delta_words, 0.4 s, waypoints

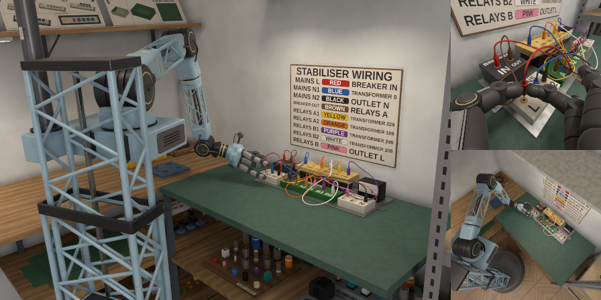R 146 588 1727, 95 29 -14, -15 1 -99, 3, tips 0 -16 159, 30 94 176, 0 10 160, -30 95 176. Camera 1505, -1 29 96, 100 5 0

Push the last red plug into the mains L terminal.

R right 1 down 14 tipaway 0 close 3t500517488i500500500m500476482
